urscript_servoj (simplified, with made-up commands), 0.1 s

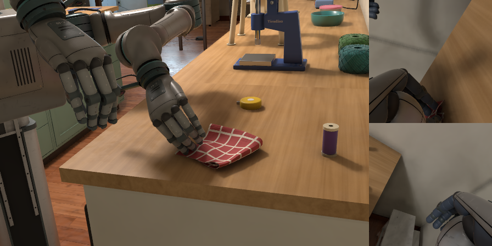R joints 135 26 60 88 84 69 -151, 610 -40 153, 0 0 -100, 99 17 0, 46, tips 15 17 122, 21 78 123, 4 78 123, -13 78 120, -27 80 107. L joints 104 62 77 123 -109 -71 42, 561 161 16, 37 37 -85, -75 66 -4, 7, tips 14 -36 122, 21 -58 122, 4 -58 123, -13 -57 120, -28 -70 108. Torso joints 675. Camera 1128 -291 354, -72 58 -37, 64 76 -6
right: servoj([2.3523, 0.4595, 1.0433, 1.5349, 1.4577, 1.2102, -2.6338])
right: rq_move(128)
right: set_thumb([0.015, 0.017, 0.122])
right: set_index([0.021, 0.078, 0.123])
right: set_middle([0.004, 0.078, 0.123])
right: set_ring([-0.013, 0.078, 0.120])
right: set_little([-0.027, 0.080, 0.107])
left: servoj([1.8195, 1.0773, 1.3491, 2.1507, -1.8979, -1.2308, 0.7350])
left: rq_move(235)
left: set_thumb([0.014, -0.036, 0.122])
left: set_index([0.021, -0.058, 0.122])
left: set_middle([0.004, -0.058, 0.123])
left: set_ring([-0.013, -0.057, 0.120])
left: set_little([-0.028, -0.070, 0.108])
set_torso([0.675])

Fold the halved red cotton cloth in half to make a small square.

right: servoj([2.3507, 0.4577, 1.0435, 1.5315, 1.4586, 1.2103, -2.6356])
right: rq_move(129)
right: set_index([0.021, 0.079, 0.123])
right: set_ring([-0.013, 0.079, 0.120])
left: servoj([1.8154, 1.0650, 1.3457, 2.1361, -1.8987, -1.2258, 0.7327])
left: rq_move(255)
left: set_thumb([0.015, -0.041, 0.122])
left: set_index([0.021, -0.054, 0.121])
left: set_middle([0.004, -0.053, 0.123])
left: set_ring([-0.013, -0.051, 0.120])
left: set_little([-0.028, -0.072, 0.108])
